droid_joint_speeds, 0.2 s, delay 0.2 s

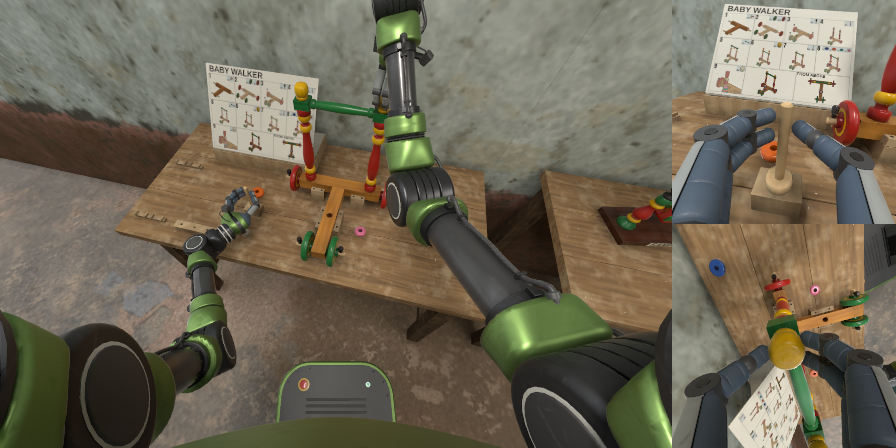R joints -11 60 76 -21 -102 -155, 740 -124 430, -2 3 -100, -91 41 3, 29, tips 0 -22 144, 12 24 147, -12 24 147. L joints 25 11 65 94 -72 -15, 689 304 112, 99 -12 0, -12 -99 0, 16, tips 0 17 146, 12 -17 146, -12 -16 147. Torso joints 589. Base. Head 0 57. Camera 105 1 841, 54 0 -84, 0 -100 0

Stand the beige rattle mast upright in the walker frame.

[0.00, 0.01, 0.00, 0.00, -0.01, 0.00, 0.68, 0.000, -0.024, 0.000, 0.000, 0.013, -0.005, 0.000, 0.018, -0.005, 0.00, 0.00, 0.00, 0.00, 0.00, 0.00, 1.00, 0.000, 0.003, 0.001, 0.000, 0.014, 0.001, 0.000, 0.012, 0.001, 0.000, 0.000, 0.000, 0.00, 0.00, 0.00]
